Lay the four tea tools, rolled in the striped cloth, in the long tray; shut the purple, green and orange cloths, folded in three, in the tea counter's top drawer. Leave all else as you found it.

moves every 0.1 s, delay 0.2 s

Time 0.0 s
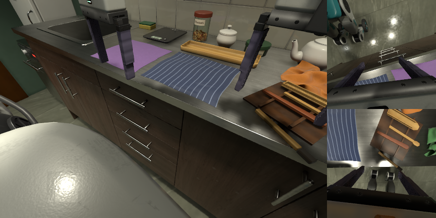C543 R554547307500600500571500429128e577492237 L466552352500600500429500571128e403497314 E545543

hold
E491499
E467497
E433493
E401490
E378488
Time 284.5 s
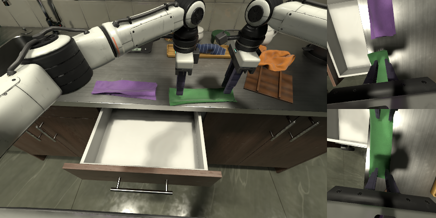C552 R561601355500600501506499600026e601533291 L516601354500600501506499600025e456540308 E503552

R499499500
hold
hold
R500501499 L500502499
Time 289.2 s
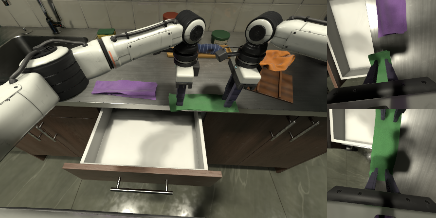C552 R560607344500600500506500600026e608535287 L516607346500600500506500600025e450545309 E503552

R500491498503500500500 L500491499503500500500
R500491496507500500500 L500491497506500499500
R500492495511500500500 L499493495511500497500
R500494493515500500500 L499495493515501496500
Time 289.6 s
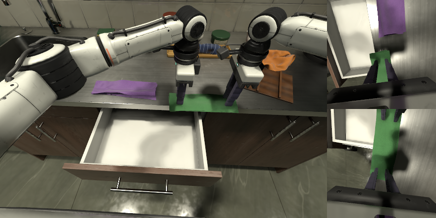C552 R560604343500600504506496600026e610533284 L516604345501600505506495600025e448544309 E503552

R500496492517500499500 L499496492516501496500
R500496491516500499500 L499496491516501496500
R500497491516500500500 L498498491516501496500
R500498490516500500500 L498498491516501495500
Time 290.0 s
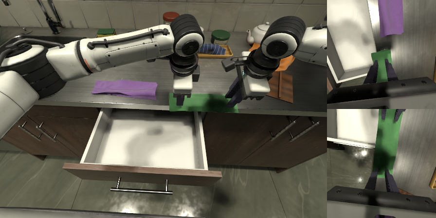C552 R560602340502596528505472596026e619533276 L515602342507596528506471596025e437545310 E503552

R500499490516500499500 L499499490515502496500
R499500490516500499500 L499500489515502497500
R499501490516500499500e509506485 L499501490516502496500
R500501491516500499500e508506487 L498501490515502496500
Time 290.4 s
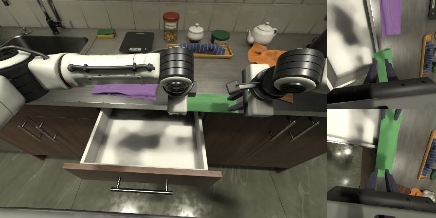C552 R560601335503584554505446584026e625536267 L515601337515583553505446584025e430547309 E503552

R499501492513500499500 L499501491512502497500e496504499
R499500494510500500500 L499501494510501498500
R500500496507500500500 L499499497507501499500
R500500497504500500500 L499501497504501499500
